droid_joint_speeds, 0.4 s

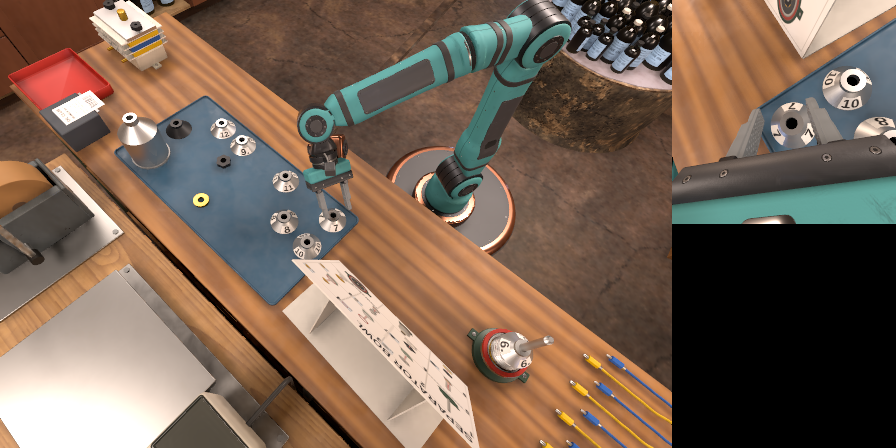R joints 12 1 108 41 79 73, 657 21 74, 6 65 -76, 99 -10 0, 54. Base. Camera 961 377 874, -31 -35 -88, -84 53 8

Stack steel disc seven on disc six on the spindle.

[0.01, 0.01, 0.01, 0.00, -0.01, -0.02, 0.51, 0.000, 0.000, 0.000]
